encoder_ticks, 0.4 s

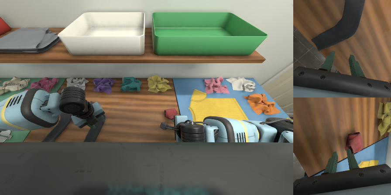R joints 69 44 -90 140 20 -96 0, 345 -152 847, 50 0 -87, 87 3 50, 27. L joints 77 60 -75 133 69 -90 111, 340 247 881, 0 0 -100, 65 -76 0, 41. Torso joints 457. Base. Head 0 54. Camera 155 0 1363, 58 0 -81, 0 -100 0
2838,2546,1027,3643,2270,955,2050,27,2929,2736,1194,3559,2833,1021,3305,41,457,0,0,2048,2049,2667

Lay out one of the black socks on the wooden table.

2877,2486,1121,3640,2513,881,2069,30,2930,2736,1195,3560,2833,1020,3306,41,456,0,0,2048,2048,2666
